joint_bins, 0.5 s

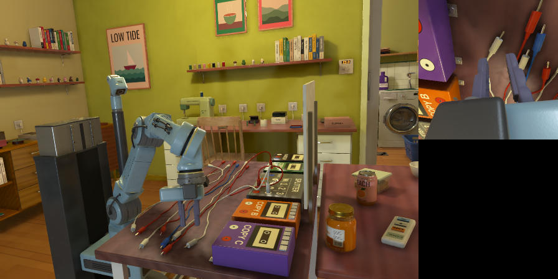R joints 19 31 -26 66 -18 88 6, 545 -343 62, 10 -20 -97, -95 -30 -3, 23. Torso joints 174. Base. Camera 853 -972 392, -37 91 -19, 93 36 -7

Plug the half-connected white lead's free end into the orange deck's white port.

122 143 109 110 122 157 183 82 128 128 128 128
